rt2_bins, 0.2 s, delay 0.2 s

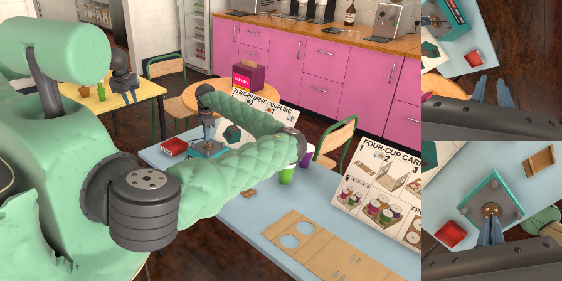R 773 215 180, 0 0 -100, -52 -86 0, 4. L 568 454 361, 28 12 -95, -72 68 -13, 24. Base. Camera -211 -656 946, 65 56 -51, 65 -76 -1

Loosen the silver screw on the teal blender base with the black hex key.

0 127 126 128 128 129 214 255 128 128 128 128 128 128 200 128 128 128
